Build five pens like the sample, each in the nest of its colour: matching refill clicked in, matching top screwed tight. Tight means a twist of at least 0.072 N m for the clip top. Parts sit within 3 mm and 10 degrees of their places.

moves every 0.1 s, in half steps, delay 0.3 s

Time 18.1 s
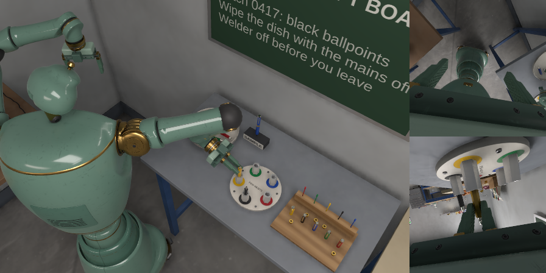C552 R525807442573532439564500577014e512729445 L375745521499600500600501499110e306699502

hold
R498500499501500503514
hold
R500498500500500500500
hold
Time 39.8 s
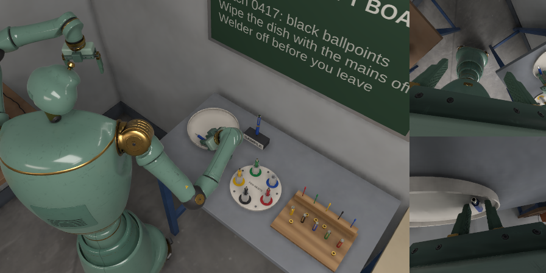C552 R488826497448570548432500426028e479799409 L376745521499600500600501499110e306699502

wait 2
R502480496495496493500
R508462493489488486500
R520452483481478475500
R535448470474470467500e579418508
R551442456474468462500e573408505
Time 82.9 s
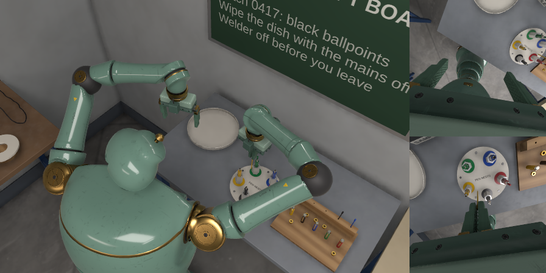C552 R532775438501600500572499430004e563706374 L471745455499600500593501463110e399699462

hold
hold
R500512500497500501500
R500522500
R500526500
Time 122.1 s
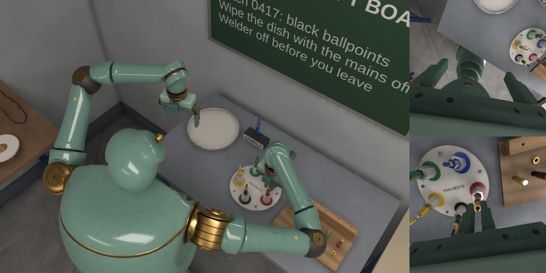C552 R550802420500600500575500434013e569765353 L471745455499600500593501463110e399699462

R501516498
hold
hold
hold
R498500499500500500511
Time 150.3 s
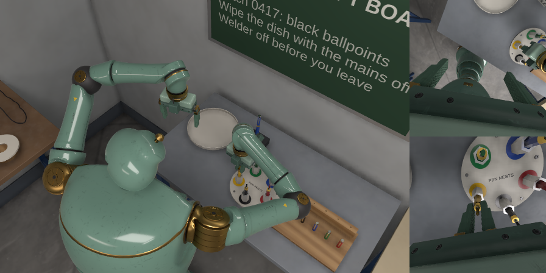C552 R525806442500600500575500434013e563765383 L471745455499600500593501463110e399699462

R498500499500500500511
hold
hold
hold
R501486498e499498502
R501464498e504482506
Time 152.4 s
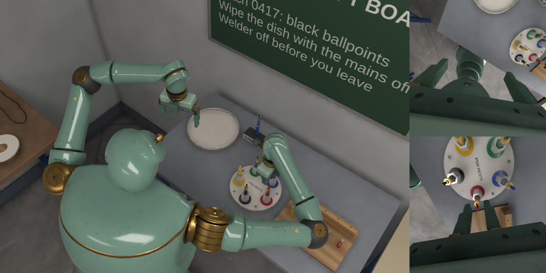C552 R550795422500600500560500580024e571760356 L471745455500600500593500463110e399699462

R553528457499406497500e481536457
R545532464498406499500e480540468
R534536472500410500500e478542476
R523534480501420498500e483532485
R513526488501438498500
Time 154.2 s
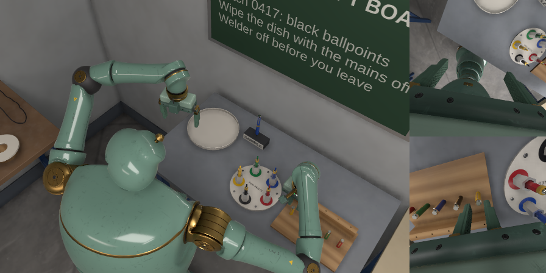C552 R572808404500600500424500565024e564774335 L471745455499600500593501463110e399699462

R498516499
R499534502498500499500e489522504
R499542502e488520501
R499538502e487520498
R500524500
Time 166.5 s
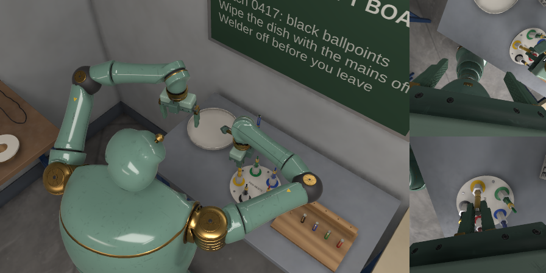C552 R525796442500600499560500580013e567739384 L471745455499600500593501463110e399699462

R498500499500608500500
R498498499500608500500
R498498499500606500500
R498498499500606500500
R498498499500606500500
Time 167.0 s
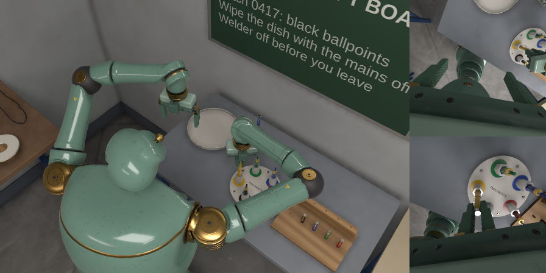C552 R525796442501600499600499495013e567733385 L471745455499600500593501463110e399699462

R498498499500606500500
R500498500500606500500
R498498499500582500500e497490501
R499498497500542500500
hold
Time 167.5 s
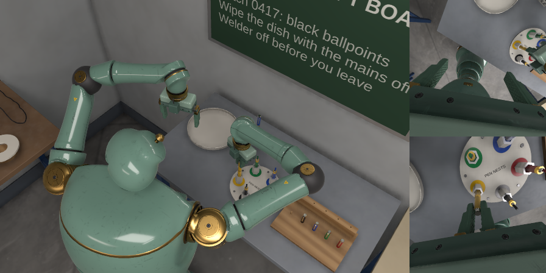C552 R525796442501600499551499414013e566727385 L471745455499600500593501463110e399699462

hold
R498500499500500500500
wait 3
R500498500500500500510
hold
hold
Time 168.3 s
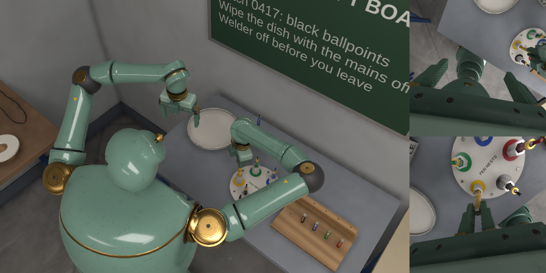C552 R525796442501600499525499403013e566726385 L471745455499600500593501463110e399699462

hold
R498500499499476502500
R499500497499434502500
R501500498500404500500
R501500498500394500500
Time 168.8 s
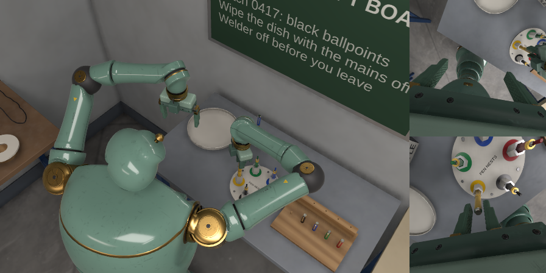C552 R525796442501600499527499404023e565726385 L471745455499600500593501463110e399699462

R498500499500394500500
R498498499500394500500
R500498500500392500500
R501500498499394502500
R501500498499394502500
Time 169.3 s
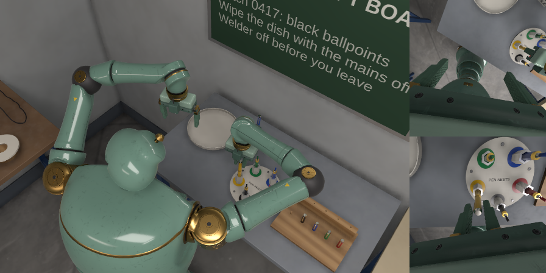C552 R524796442501600499591499459023e567731385 L471745455500600500593501463110e399699462

R500500500500394500500
R498500499500394500500
R498500499500392500500
R498500499500394500500
R501500498500394500500
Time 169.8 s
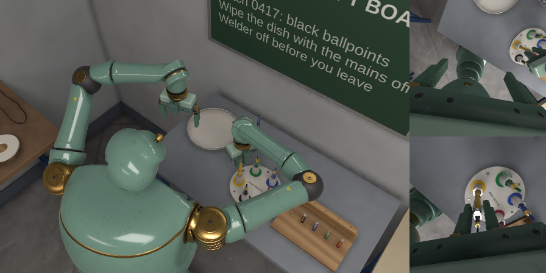C552 R525796442500600499585500553023e567737384 L471745455499600500593501463110e399699462

R501500498500392500500
R498498499500394500500
R498498499500396500500
R500500500500394500500
R500500500500394500500
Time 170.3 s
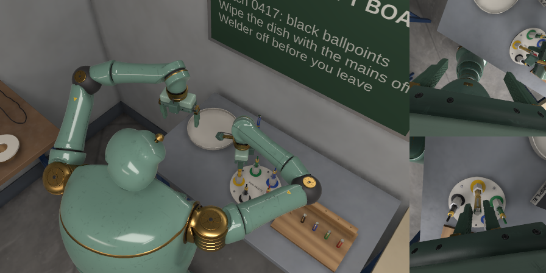C552 R525796442501600499502501600023e567743385 L471745455500600500593501463110e399699462

R498500499500394500500
R499500497500394500500
R501500498499394502500
R501500498499392502500
R500500500500394500500
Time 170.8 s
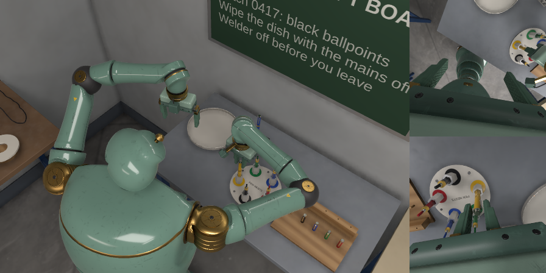C552 R524796442501600499418502558023e567748385 L471745455499600500593501463110e399699462

R498500499502394501500
R498498499500392500500e493532501
R500498500500394500500
R500500500500394500500
R501500498500418500500
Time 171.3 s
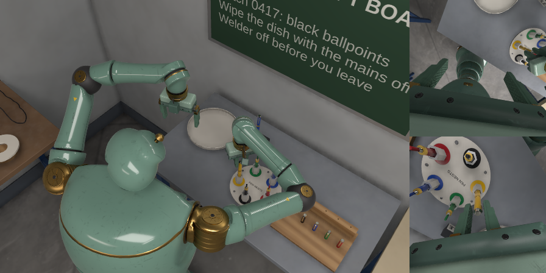C552 R525796442501600500407500464023e565755385 L471745455500600500593501463110e399699462

R499500497500458500500
hold
hold
R500500500500500500477
hold
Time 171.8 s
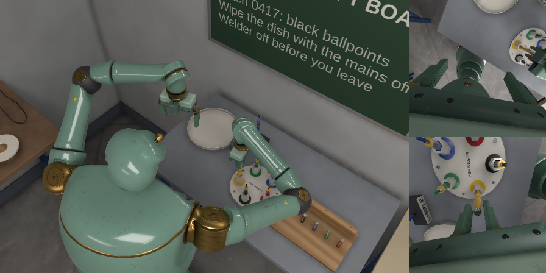C552 R525796442501600500450500413023e564761385 L471745455499600500593501463110e399699462

hold
hold
R498498499500508500500
R498498499500544500500
R498498499500584500500
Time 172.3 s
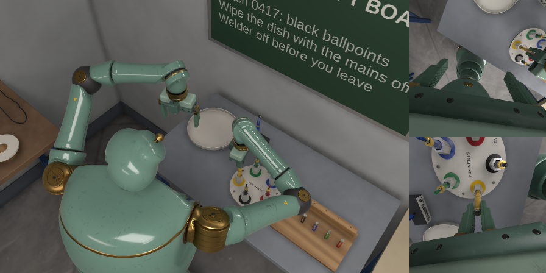C552 R525796442501600500450500413013e564761385 L471745455499600500593501463110e399699462

R498498499500604500500
R500498500500604500500e508476497
R500498500500608500500
R500498500500606500500
R500498500501606498500
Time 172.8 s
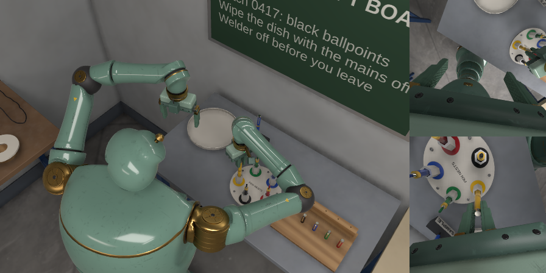C552 R525796442501600499409500458013e565757385 L471745455499600500593501463110e399699462

R498498499501606498500
R500498500501608498500
R500498500500606500500
R501498498500606500500
R501498498501606498500
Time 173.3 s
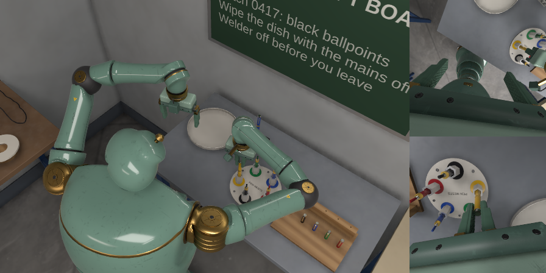C552 R524796442501600499415501552013e566750385 L471745455499600500593501463110e399699462

R498498499499608497500
R498498499498606499500
R500498500500606500500e500484500
R501498498500606500500
R499498497500608500500
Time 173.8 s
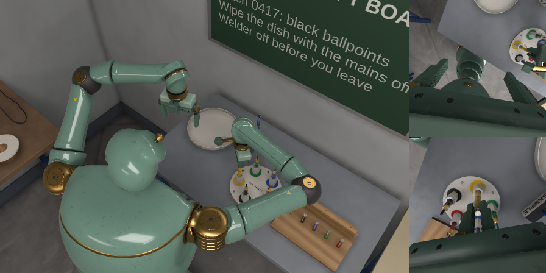C552 R525796442501600499495501600013e567743385 L471745455499600500593501463110e399699462

R498498499500608500500
R498498499500606500500
R498498499500608500500
R498498499500608500500
R498498499500606500500
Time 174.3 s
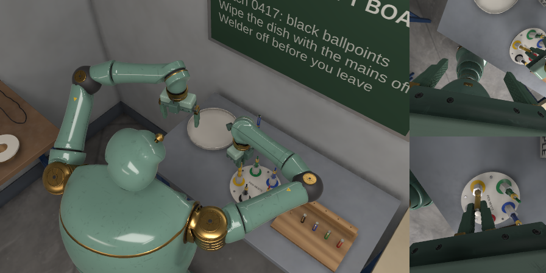C552 R525796442501600499580500560013e567738384 L471745455499600500593501463110e399699462

R498498499500606500500
R498498499500608500500
R500498500500606500500
R500498500500606500500
R498498499500606500500
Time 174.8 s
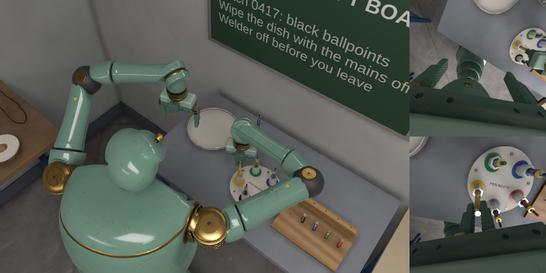C552 R525796442501600499594499466013e567732385 L471745455499600500593501463110e399699462

R498498499501600498500
R498498499500564500500
hold
hold
hold
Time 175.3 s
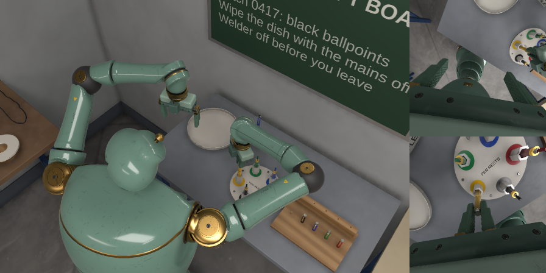C552 R525796442501600499529499404013e566726385 L471745455499600500593501463110e399699462

hold
hold
R499498497
hold
hold
R499498497500500500510
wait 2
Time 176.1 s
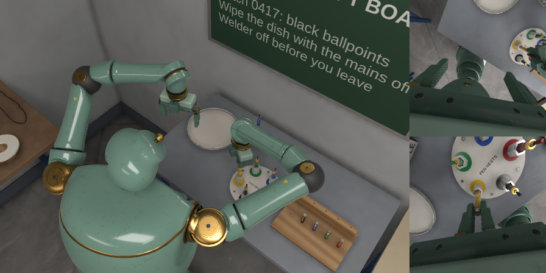C552 R525796442500600499526499403013e566725385 L471745455499600500593501463110e399699462

hold
R500500500500494500500
R500500500500458500500
R498500499500418500500
R498498499500398500500
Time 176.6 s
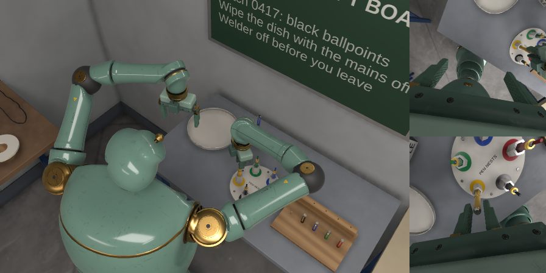C552 R525796442500600499526499403023e566725385 L471745455499600500593501463110e399699462

R500498500500394500500
R501500498500394500500
R501500498500394500500
R498500499500392500500
R498500499500394500500
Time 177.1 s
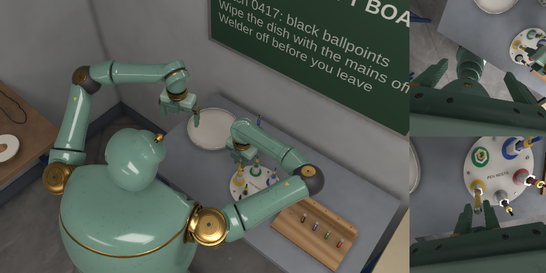C552 R524796442500600499582499442023e566730385 L471745455500600500593501463110e399699462

R500500500500394500500
R500498500500394500500
R499498497498394499500
R499500497498392499500
R500500500500392500500
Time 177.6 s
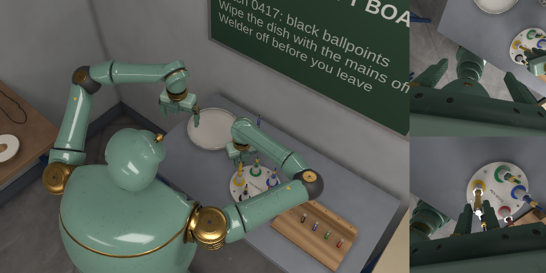C552 R525796442501600499593500536023e567736384 L471745455500600500593501463110e399699462

R500500500499394502500
R500500500499394502500
R498500499500394500500
R499500497500394500500
R499498497500394500500
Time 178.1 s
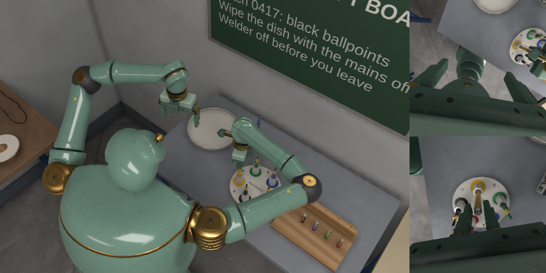C552 R525796442501600499522501598023e567741385 L471745455500600500593501463110e399699462

R500500500502394501500
R500500500502394501500
R500500500500394500500
R498500499500394500500
R498500499500394500500e495532502
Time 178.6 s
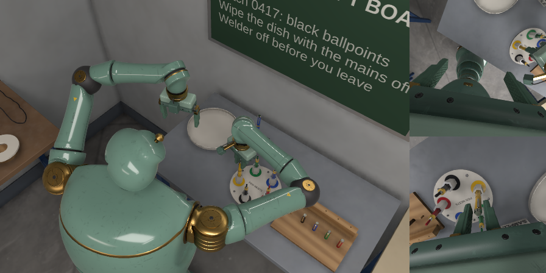C552 R525796442501600499431501572023e567747385 L471745455500600500593501463110e399699462

R501498498500394500500
R501498498500392500500
R500500500500394500500
R498500499500394500500
R498500499500402500500
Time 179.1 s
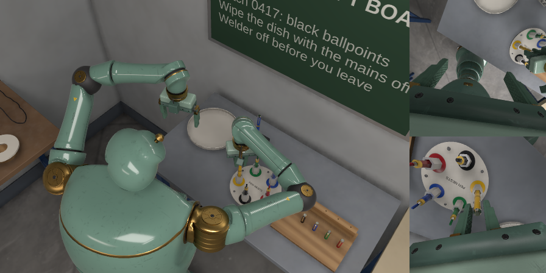C552 R525796442501600499402501482023e566755385 L471745455499600500593501463110e399699462

R501500498500438500500
R501500498500478500500
hold
hold
R498498499500500500477
